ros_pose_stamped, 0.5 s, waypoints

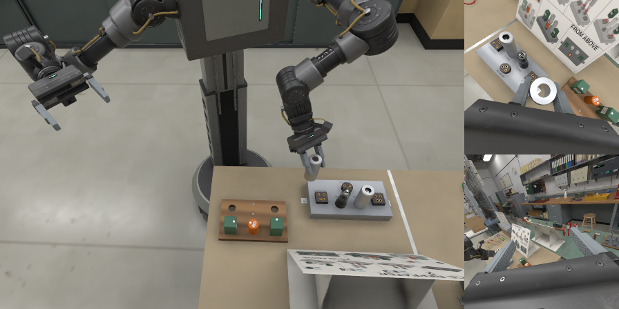R 442 -468 519, 89 44 -12, 44 -90 -1, 110. L 563 108 200, 60 14 -79, 23 -97 0, 41. Camera 1013 -280 967, -60 16 -79, 30 95 -4
right_pose: {position: {x: 0.4421, y: -0.4678, z: 0.5186}, orientation: {x: -0.729, y: -0.168, z: -0.646, w: 0.154}}
right_gripper: {position: 0.1100}
left_pose: {position: {x: 0.5634, y: 0.1081, z: 0.1998}, orientation: {x: -0.940, y: -0.109, z: -0.322, w: 0.038}}
left_gripper: {position: 0.0406}

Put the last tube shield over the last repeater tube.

right_pose: {position: {x: 0.4418, y: -0.4682, z: 0.5183}, orientation: {x: -0.729, y: -0.167, z: -0.646, w: 0.154}}
left_pose: {position: {x: 0.6474, y: 0.1988, z: 0.2135}, orientation: {x: -0.915, y: -0.238, z: -0.314, w: 0.082}}
left_gripper: {position: 0.0310}
